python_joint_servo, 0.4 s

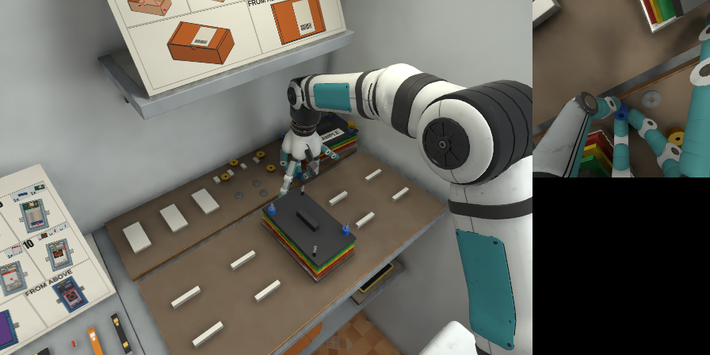R joints 14 31 85 0 63 -21, 640 -144 33, 0 0 -100, 99 13 0, 13, tips 0 -15 147, 113 -37 129, 9 12 147, -8 11 149, -113 -37 129. Torso joints 534. Base. Camera 186 309 648, 57 -42 -70, -60 -80 -1
arm.servo_j([0.244, 0.549, 1.488, -0.001, 1.103, -0.373])
arm.gripper.move(0.013)
arm.move_thumb(0.000, -0.015, 0.147)
arm.move_index(0.113, -0.037, 0.129)
arm.move_middle(0.009, 0.012, 0.147)
arm.move_ring(-0.008, 0.011, 0.149)
arm.move_little(-0.113, -0.037, 0.129)
torso.move(0.534)
base.move(0.000, 0.000, 0.000)

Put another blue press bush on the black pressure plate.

arm.servo_j([0.244, 0.543, 1.483, 0.000, 1.119, -0.373])
arm.gripper.move(0.000)
arm.move_thumb(0.000, -0.005, 0.142)
arm.move_index(0.105, -0.034, 0.136)
arm.move_middle(0.004, 0.005, 0.142)
arm.move_ring(-0.003, 0.004, 0.143)
arm.move_little(-0.104, -0.034, 0.137)
